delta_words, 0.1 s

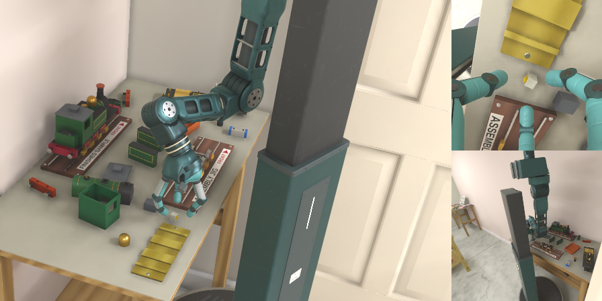R 4 967 1292, 0 100 0, -89 0 45, 51, tips 0 -34 152, 29 17 152, -29 17 152. Base. Camera 1013, 7 52 85, 99 -12 0

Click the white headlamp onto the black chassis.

R left 1 away 1 tipaway 0 open 1t500499500i500501500m500500500 B500500500
